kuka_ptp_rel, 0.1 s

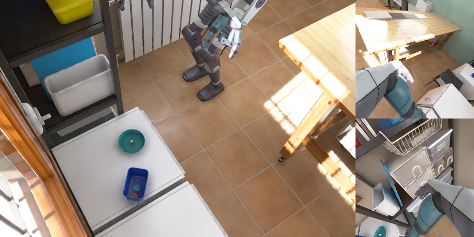R joints 143 27 -114 141 -136 80 14, 579 75 358, 44 68 -58, 68 -68 -29, 119, tips 21 -14 152, 30 130 154, 6 130 155. L joints 34 125 0 131 -87 95 33, 491 545 486, 58 43 -69, 81 -41 43, 65, tips 22 2 154, 22 -113 155, 8 -54 93. Torso joints 425. Camera 1125 1144 1445, -31 -39 -86, -84 54 6

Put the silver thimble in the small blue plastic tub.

R: PTP_REL {A1 0.01, A2 0.14, A3 -0.03, A4 0.09, A5 -0.07, A6 -0.03, A7 0.00}
L: PTP_REL {A1 -0.22, A2 -2.14, A3 0.57, A4 -2.73, A5 3.08, A6 -1.20, A7 0.82}
L: GRIP(51.6)
L: SET_thumb({thumb_x 0.0, thumb_y -3.0, thumb_z 0.2})
L: SET_index({index_x 0.0, index_y 3.3, index_z 0.2})
